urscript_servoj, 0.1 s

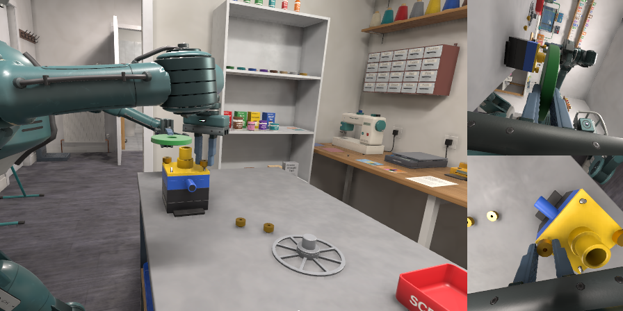R joints 98 17 -91 81 -83 93 -160, 497 -39 137, 0 0 -100, -69 72 0, 24. L joints 85 48 -120 44 16 106 154, 505 303 140, -15 -99 1, 1 1 100, 16. Torso joints 365. Base. Camera 203 -714 323, 48 85 -22, 88 -48 6
servoj([1.7025, 0.2939, -1.5839, 1.4151, -1.4478, 1.6193, -2.7841]) # right
rq_move(200) # right
servoj([1.4808, 0.8462, -2.0939, 0.7725, 0.2812, 1.8422, 2.6928]) # left
rq_move(218) # left
set_torso([0.365])
set_base([0.000, 0.000, 0.0000])

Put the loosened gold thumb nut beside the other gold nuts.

servoj([1.7408, 0.3167, -1.6007, 1.4185, -1.4114, 1.6214, -2.6123]) # right
rq_move(255) # right
servoj([1.4829, 0.8473, -2.0940, 0.7758, 0.2811, 1.8405, 2.6941]) # left
rq_move(224) # left
